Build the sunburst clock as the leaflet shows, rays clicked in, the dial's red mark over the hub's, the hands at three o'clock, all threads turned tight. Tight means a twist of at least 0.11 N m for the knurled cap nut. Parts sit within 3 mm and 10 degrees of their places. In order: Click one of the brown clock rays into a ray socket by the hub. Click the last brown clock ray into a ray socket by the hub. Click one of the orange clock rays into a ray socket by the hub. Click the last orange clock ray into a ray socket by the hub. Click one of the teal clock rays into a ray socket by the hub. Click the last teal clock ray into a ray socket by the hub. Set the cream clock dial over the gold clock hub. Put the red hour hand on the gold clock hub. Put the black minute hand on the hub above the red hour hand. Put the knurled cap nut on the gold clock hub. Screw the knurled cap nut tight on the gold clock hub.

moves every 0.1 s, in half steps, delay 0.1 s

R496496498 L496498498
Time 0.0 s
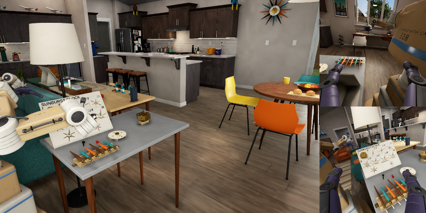C518 R407581472454514587587526542126t500426646i500574647e386566389 L298582559566517426428486432126t500575646i500426647e204578581

R496494498 L496494498
R496486498e501484498 L498484499e504492500
R498472499e499466497 L498472499e507480499
R497462501e499456497 L496464498e508472497
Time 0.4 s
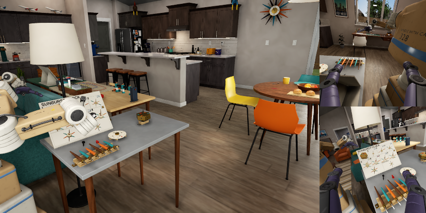C518 R408577472453514587587527542126t500426646i500574647e385563388 L298578559566517426428485432126t500575646i500426647e204576581

R496454500e499454497 L496454500e510466498
R496448498e499454497 L496450498e509462500
R496448498e499456497 L496452498e506460501
R496452498e501456498 L496454498e504460500
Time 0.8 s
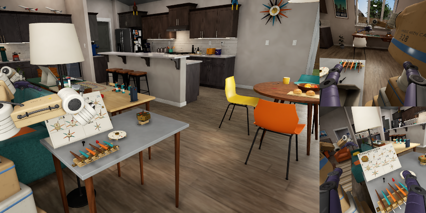C518 R407568472453514587587527542126t500426646i500574647e385552387 L298569559565517426428485432126t500575646i500426647e206568581

R496456498e500456500 L498456499e504460500
R498460499e502458501 L498460499e504462500
R497460501e502460501 L496460498e504464500
R496460500e500458500 L496460498e504464500
